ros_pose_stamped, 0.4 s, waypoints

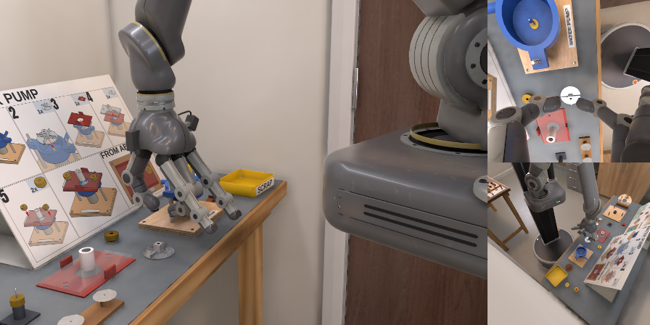R 488 150 887, 0 -1 -100, -98 -20 0, 24, tips 0 -25 158, 30 125 157, 0 23 160, -30 123 159. Base. Camera -167 600 1192, 69 -67 -27, -70 -71 -1
pose: {position: {x: 0.4884, y: 0.1504, z: 0.8871}, orientation: {x: 0.774, y: -0.633, z: 0.002, w: 0.004}}
gripper: {position: 0.0244}
thumb: {thumb_x: 0.0000, thumb_y: -0.0251, thumb_z: 0.1578}
index: {index_x: 0.0303, index_y: 0.1249, index_z: 0.1568}
middle: {middle_x: 0.0000, middle_y: 0.0226, middle_z: 0.1603}
ring: {ring_x: -0.0303, ring_y: 0.1227, ring_z: 0.1589}
base: {forward: 0.0000, left: 0.0000, turn_left: 0.000}

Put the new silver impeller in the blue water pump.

pose: {position: {x: 0.4774, y: 0.1710, z: 0.8644}, orientation: {x: 0.782, y: -0.624, z: -0.003, w: 0.000}}
gripper: {position: 0.0240}
thumb: {thumb_x: 0.0000, thumb_y: -0.0250, thumb_z: 0.1578}
index: {index_x: 0.0303, index_y: 0.1260, index_z: 0.1563}
middle: {middle_x: 0.0000, middle_y: 0.0222, middle_z: 0.1602}
ring: {ring_x: -0.0303, ring_y: 0.1251, ring_z: 0.1569}
base: {forward: -0.0001, left: 0.0000, turn_left: 0.000}
